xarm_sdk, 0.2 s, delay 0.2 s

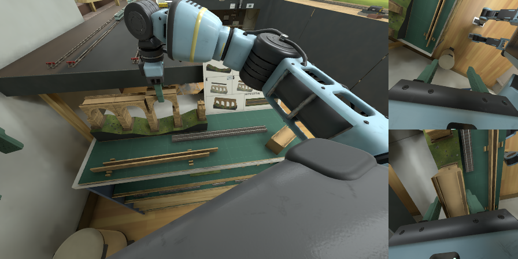R 606 -99 198, 1 0 -100, -95 31 -1, 56. L 358 167 318, 0 1 -100, -100 0 0, 70. Base. Head -26 50. Camera 187 -33 476, 58 -28 -77, -43 -90 0
right.set_servo_cartesian([605.9, -99.2, 197.6, -179.6, 0.1, -107.9])
right.set_gripper_position(432)
left.set_servo_cartesian([357.5, 167.1, 318.3, 179.9, 0.7, -90.2])
left.set_gripper_position(538)
base.move(0.0, 0.0, 0.0)
head.move(-25.6, 50.0)

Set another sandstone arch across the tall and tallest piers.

right.set_servo_cartesian([608.7, -98.1, 196.6, -179.2, 0.3, -107.8])
right.set_gripper_position(370)
left.set_servo_cartesian([357.3, 166.7, 318.5, 179.9, 0.6, -90.2])
base.move(0.2, -0.1, 0.0)
head.move(-25.5, 50.0)
